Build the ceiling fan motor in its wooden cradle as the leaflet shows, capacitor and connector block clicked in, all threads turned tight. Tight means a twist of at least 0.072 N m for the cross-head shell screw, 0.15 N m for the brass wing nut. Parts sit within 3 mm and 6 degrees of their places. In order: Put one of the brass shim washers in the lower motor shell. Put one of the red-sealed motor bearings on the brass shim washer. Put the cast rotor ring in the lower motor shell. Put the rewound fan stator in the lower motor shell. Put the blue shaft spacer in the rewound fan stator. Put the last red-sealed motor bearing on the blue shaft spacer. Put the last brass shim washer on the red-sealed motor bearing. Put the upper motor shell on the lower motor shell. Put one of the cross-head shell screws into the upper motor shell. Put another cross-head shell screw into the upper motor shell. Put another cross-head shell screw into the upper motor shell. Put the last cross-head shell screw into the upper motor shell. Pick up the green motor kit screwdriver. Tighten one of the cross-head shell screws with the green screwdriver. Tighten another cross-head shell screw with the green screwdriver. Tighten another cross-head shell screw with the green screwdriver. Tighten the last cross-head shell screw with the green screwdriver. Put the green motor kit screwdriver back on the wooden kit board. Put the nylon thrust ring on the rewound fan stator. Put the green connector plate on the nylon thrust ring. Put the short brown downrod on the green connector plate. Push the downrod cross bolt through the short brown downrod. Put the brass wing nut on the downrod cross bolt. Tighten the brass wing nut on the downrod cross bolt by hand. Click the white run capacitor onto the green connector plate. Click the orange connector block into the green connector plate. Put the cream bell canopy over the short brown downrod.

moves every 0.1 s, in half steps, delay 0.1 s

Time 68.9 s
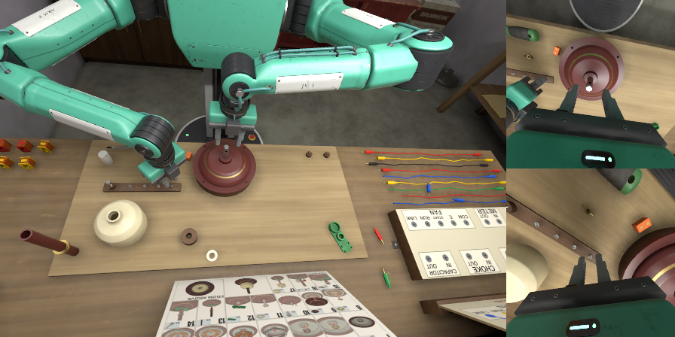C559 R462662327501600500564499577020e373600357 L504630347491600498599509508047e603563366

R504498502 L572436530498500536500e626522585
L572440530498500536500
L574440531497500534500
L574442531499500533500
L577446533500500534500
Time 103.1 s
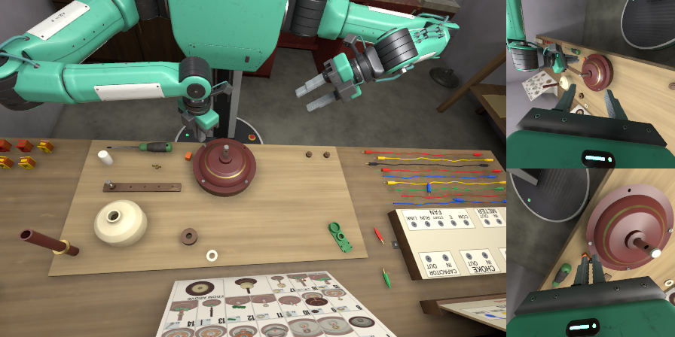C559 R486646360499600500577500436008e394598346 L547604364430571493570571506056e652584430

R599506526
R597514520
R595522514
R579528505
R557532501
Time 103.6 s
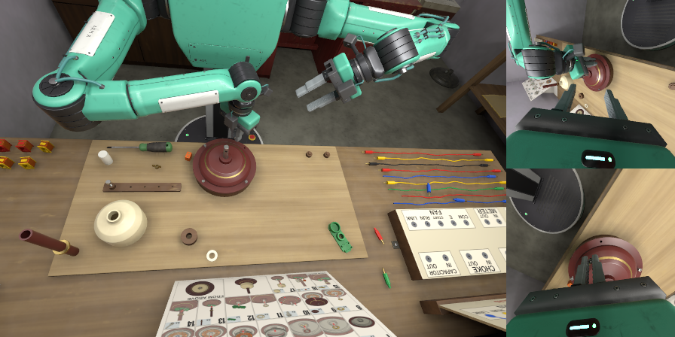C559 R512651364499600500577501436008e422601340 L547604364429571493570571506056e652584430

R532530500
R512522499
hold
R498502501
hold
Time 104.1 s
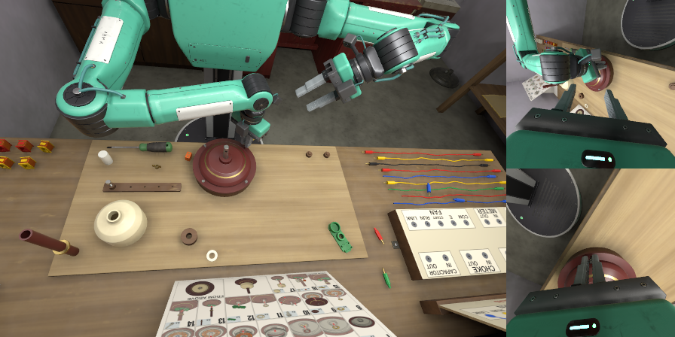C559 R516656364500600500577500436008e426604340 L547604364429571493570571506056e652584429

hold
hold
hold
hold
R497500502
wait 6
R498500501
R497504500
R497508500
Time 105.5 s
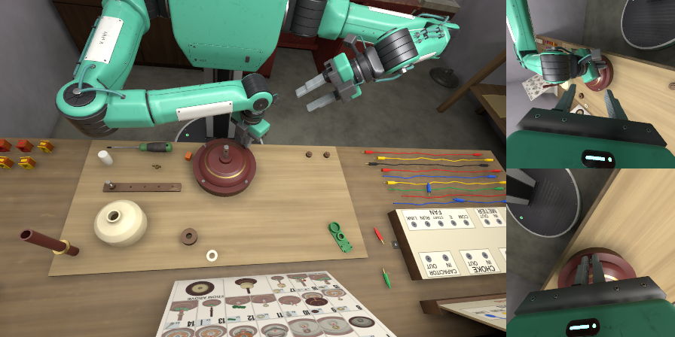C559 R516656364500600500577500436008e426605340 L547604364429571493570571506056e652584430

R498510501
R498508501
R497506502
R497506502
hold
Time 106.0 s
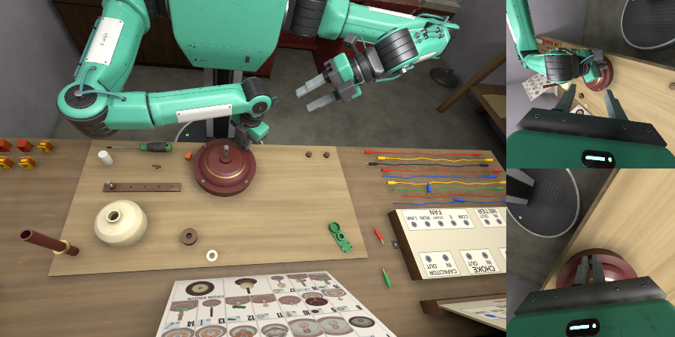C559 R516659364500600500577500436008e425606341 L547604364429571493570571506056e652584430

R498500501
hold
hold
R498498501502500499510
R498498501502500499508
hold
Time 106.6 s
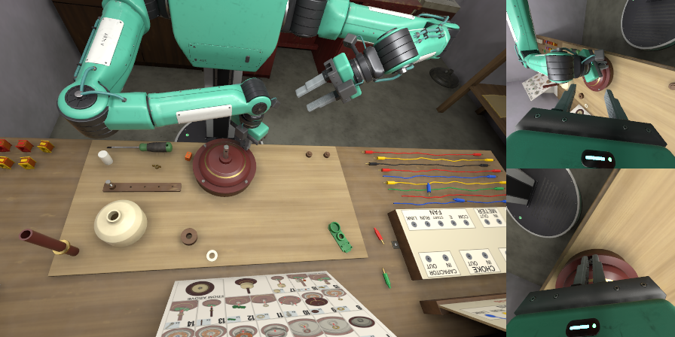C559 R516659364500600501577500436018e425606341 L547604364429571493570571506056e652584430

hold
hold
hold
R497470502499502498500
R490444502499506498500
R461438500500512500500
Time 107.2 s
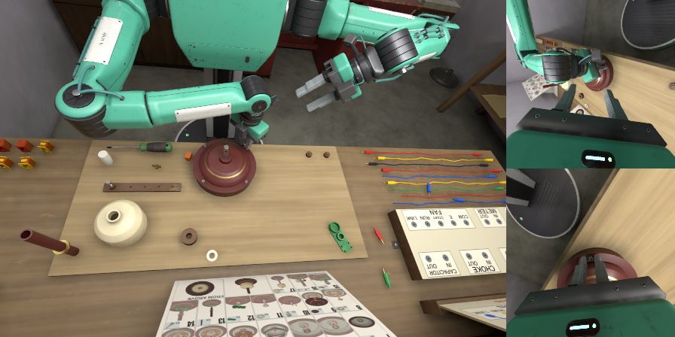C559 R515654364501600500576499434016e424603340 L547604364429571493570571506056e652584430

R430450498500520500526
R409466496500524500500
R398480498500526500500
R396490498501526502500
R397498497501526502500e394492533
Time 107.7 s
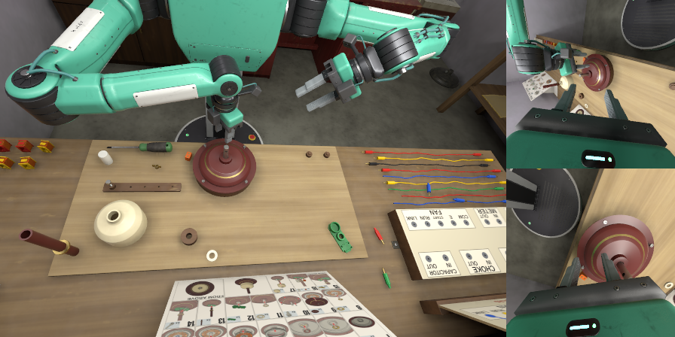C559 R492645362501600500560499420042e401599344 L547604364429571493570571506056e652584430

R394502496500526500500
R396504498500526500500
R396508498501526502500
R399512495501526502500
R397516497498526501500
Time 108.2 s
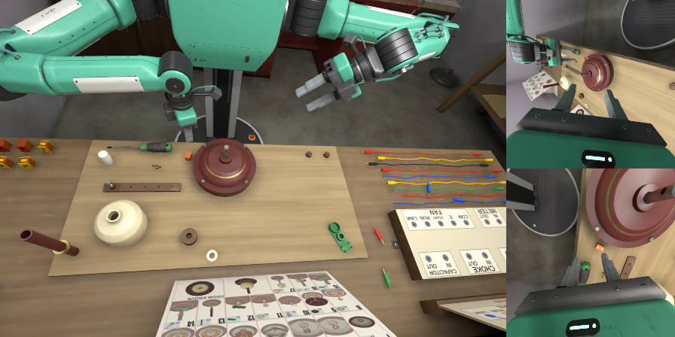C559 R465647361501600500538500408042e371599359 L547604364429571493570571506056e652584430

R397518497498526501500
R397524497500526500500
R403530498501526502500
R419532496501522502500e441498576
R442532497500518500500e460498558
